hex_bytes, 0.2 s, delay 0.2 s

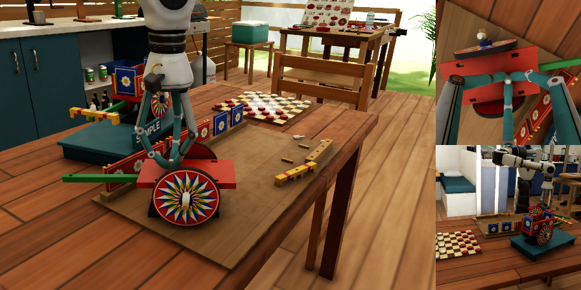R -80 298 588, -1 100 1, -78 -1 63, 7, tips 0 -10 199, 8 5 199, -10 5 199. Base. Camera 410, 1 41 91, 100 -2 0

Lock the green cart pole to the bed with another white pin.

800800800800800800FFF800800800800800800800800800800800800
